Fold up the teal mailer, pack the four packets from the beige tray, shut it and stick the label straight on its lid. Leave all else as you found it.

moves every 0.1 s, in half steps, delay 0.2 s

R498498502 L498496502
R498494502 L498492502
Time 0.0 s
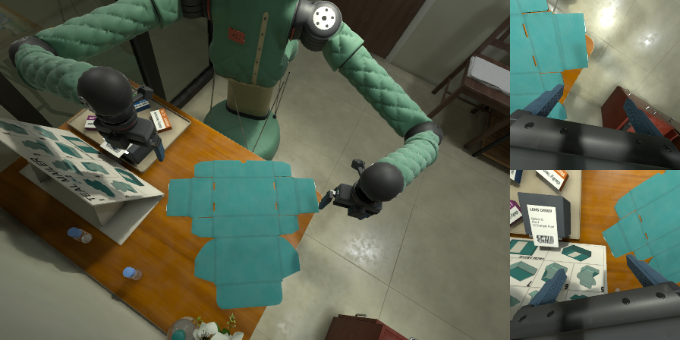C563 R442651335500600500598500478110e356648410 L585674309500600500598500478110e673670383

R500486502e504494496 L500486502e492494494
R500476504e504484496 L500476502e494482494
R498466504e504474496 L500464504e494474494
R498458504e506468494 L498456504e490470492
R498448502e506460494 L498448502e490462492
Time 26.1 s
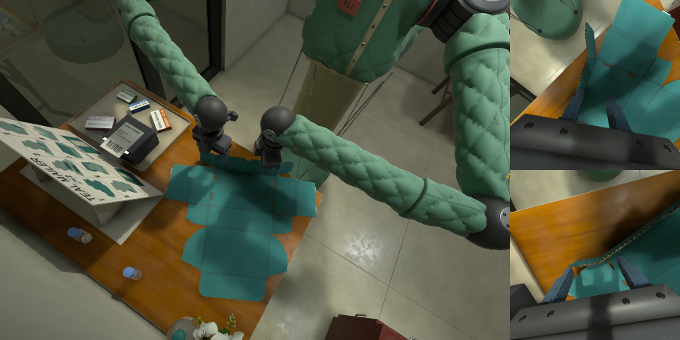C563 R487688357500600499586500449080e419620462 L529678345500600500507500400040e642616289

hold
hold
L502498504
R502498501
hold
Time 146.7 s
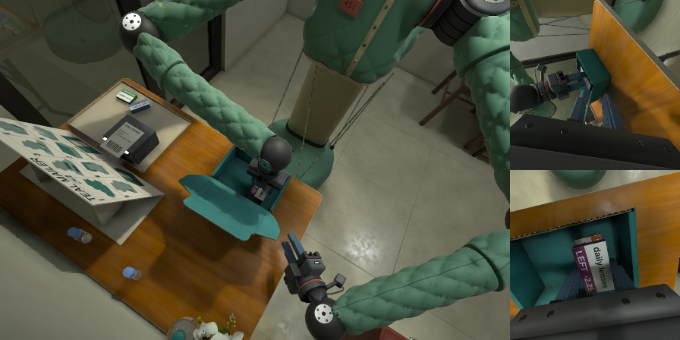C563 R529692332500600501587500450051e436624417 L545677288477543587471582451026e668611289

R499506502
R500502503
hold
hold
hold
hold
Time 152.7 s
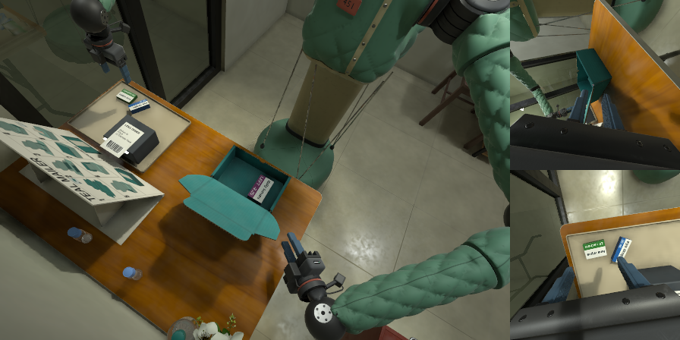C563 R400675423500600500590500456079e427587543 L544677289477543587471582451026e668612289

R503570503
R503586503
R502582501500500500495
R503566500
R503548503e487514474
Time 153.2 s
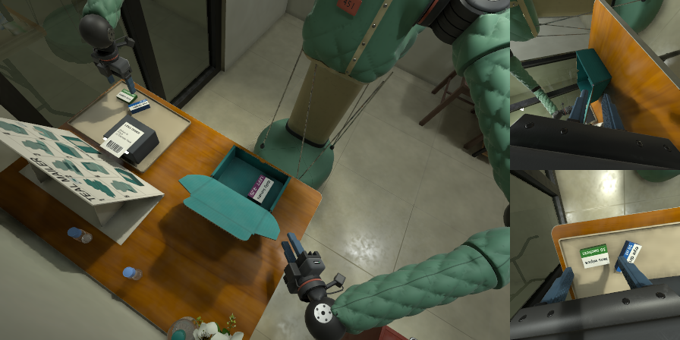C563 R400688423500600500590500456082e425589540 L544677289477543587471582451026e668612289

R503528503e490508477
R503512500
R504506501
hold
hold
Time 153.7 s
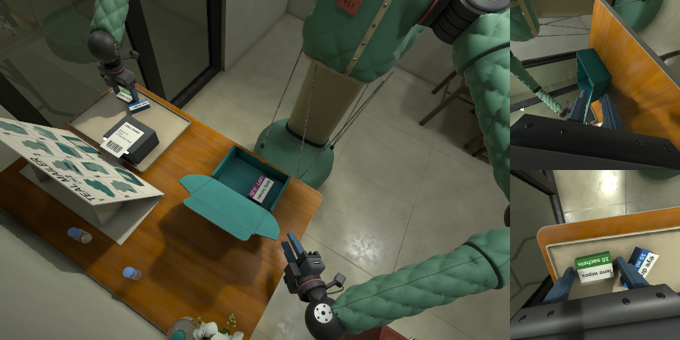C563 R401701423500600500590500456077e424592536 L544677289477543587471582451026e668611289

R502496501500500500478
hold
hold
hold
hold
hold
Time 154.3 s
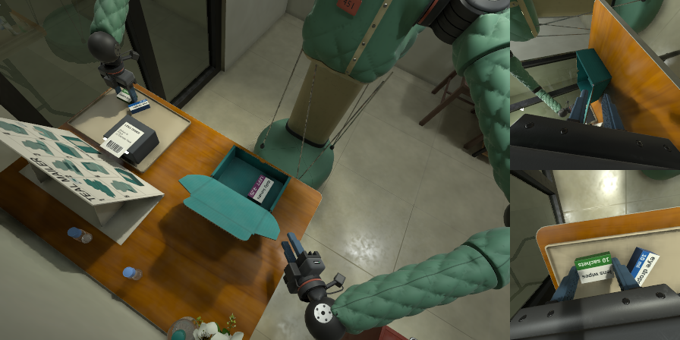C563 R401701423500600500590500456059e424592536 L544677289477543587471582451026e668612289

R503490500
R503464500
R502434501
R502418501
R502418501
R503418500
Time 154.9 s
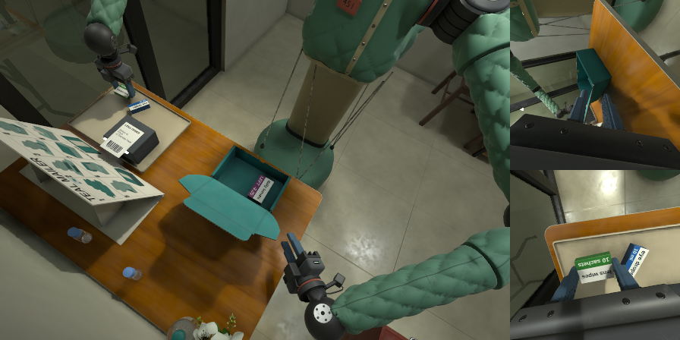C563 R400692423500600500590500456059e425590538 L544677289477543587471582451026e668612289

R503424500
R502452501
hold
hold
hold
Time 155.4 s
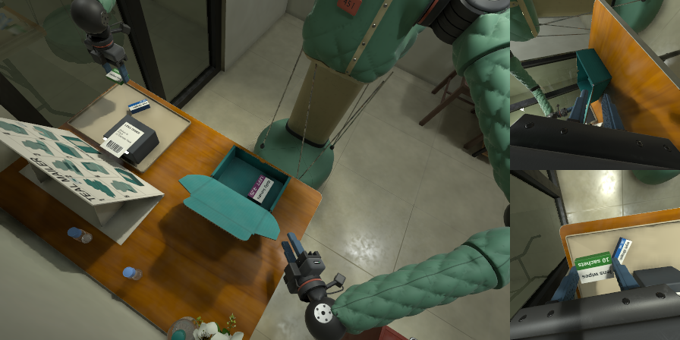C563 R401676423500600500590500456059e427587543 L544677289477543587471582451026e668612289

R539496475
R577494446
R592494433499502502500
R592496433
R590496436e473520432
